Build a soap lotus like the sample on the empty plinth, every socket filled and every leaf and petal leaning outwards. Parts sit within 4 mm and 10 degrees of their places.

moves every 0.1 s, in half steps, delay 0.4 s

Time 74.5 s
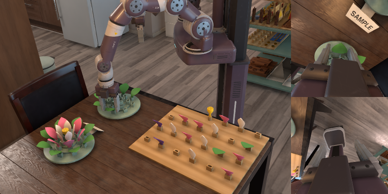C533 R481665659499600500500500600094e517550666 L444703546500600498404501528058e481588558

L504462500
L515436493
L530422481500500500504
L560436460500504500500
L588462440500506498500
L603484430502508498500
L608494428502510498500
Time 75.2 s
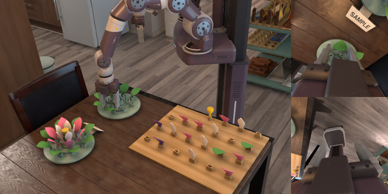C533 R481665659499600500500500600094e517550666 L446691545499600498404500528062e487578558

L608498428500512498500
L608498428500512498500
L608498428500512498500
L608498428498512498500
L610500428498512498500
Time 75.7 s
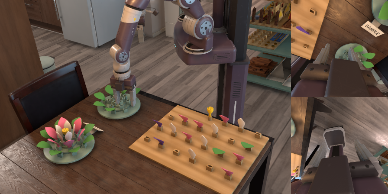C533 R481665659499600500500500600094e517550666 L469687529499600499406499535062e502569547

L610498428500512498500
L608498426500512498500
L606498426498512498500
L608500428498512498500
L608500428498512498500
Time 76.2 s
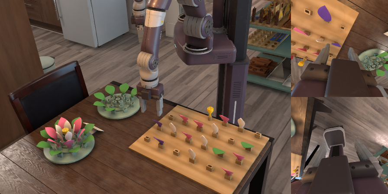C533 R481665659499600500500500600094e516550666 L497687509499600500411499545062e518567534

L608498428498512498500
L608498428498512498500
L608500428500510498500
L601502432500508498500
L584510444498506498500
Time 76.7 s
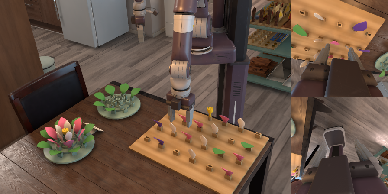C533 R481665659499600500500500600094e516550666 L524687489499600500416499555062e535570523

L562520460
L534524479
L511520493
L502510500
L500502502
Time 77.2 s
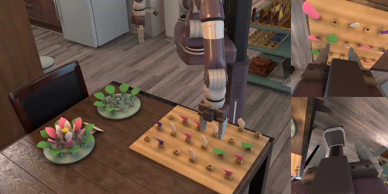C533 R481665659499600500500500600094e516550666 L550689471499600501421499561062e549577515

hold
hold
hold
hold
L500498500
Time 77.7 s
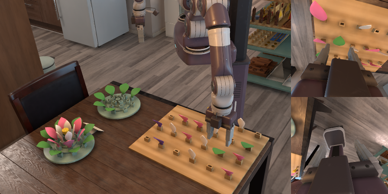C533 R481665659499600500500500600094e516550666 L551692470500600500421500561062e550580514

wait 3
L500514500
L500530498498500500500
L500544498
L500546498
L500542500
L500534502
